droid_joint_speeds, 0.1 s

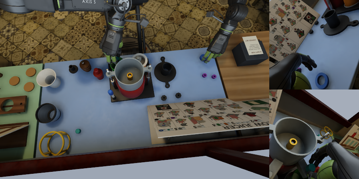R joints 115 15 -106 121 80 -98 136, 395 -50 952, 2 -3 -100, 84 -54 3, 15, tips 15 31 124, 24 62 125, 6 61 125, -10 43 56, -22 42 51. L joints 101 101 -119 110 100 -39 -34, 361 437 811, 3 2 -100, -84 54 -1, 60, tips 15 -10 125, 24 -84 126, 6 -85 125, -10 -40 66, -21 -39 60. Torso joints 352. Base. Camera 722 1 1513, -29 2 -96, 13 99 -2

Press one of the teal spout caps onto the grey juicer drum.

[-0.06, 0.06, -0.01, 0.06, -0.09, 0.07, 0.08, 1.00, 0.000, 0.000, 0.000, 0.000, 0.000, 0.000, 0.000, 0.000, 0.000, 0.000, 0.000, 0.000, 0.000, 0.000, 0.000, 0.00, 0.00, 0.00, 0.00, 0.00, 0.00, 0.00, 0.38, 0.000, 0.000, 0.000, 0.000, 0.000, 0.000, 0.000, 0.000, 0.000, 0.000, 0.000, 0.000, 0.000, 0.000, 0.000, 0.000, 0.000, 0.000, 0.00]
